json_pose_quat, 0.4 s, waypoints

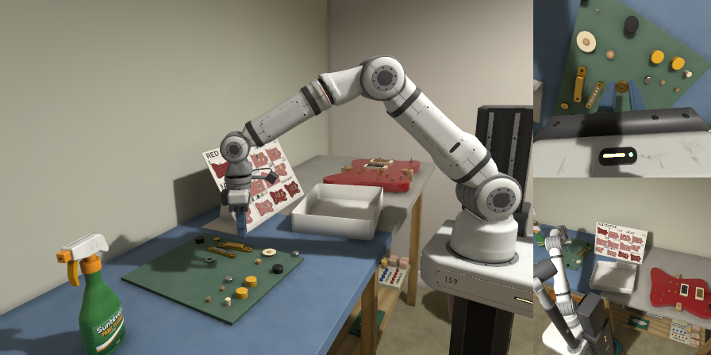R 439 -490 118, 0 0 -100, 79 62 0, 20. Base. Camera 1070 126 501, -74 -62 -26, -63 78 -5
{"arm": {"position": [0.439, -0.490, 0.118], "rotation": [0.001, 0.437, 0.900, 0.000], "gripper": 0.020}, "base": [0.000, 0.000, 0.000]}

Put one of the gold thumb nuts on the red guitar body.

{"arm": {"position": [0.295, -0.520, 0.148], "rotation": [0.000, 0.237, 0.971, -0.001], "gripper": 0.014}}
